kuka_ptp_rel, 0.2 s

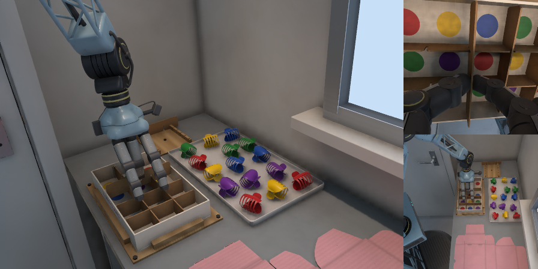R joints -17 29 -2 119 -8 38 141, 582 115 70, -8 -13 -99, -49 -86 15, 0, tips 0 -11 175, 30 96 176, 0 8 177, -30 99 175. Torso joints 459. Base. Camera 47 -392 527, 77 45 -46, 47 -88 -8

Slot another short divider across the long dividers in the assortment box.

PTP_REL {A1 0.01, A2 1.25, A3 -0.09, A4 0.03, A5 0.17, A6 -1.21, A7 -0.11}
GRIP(0.4)
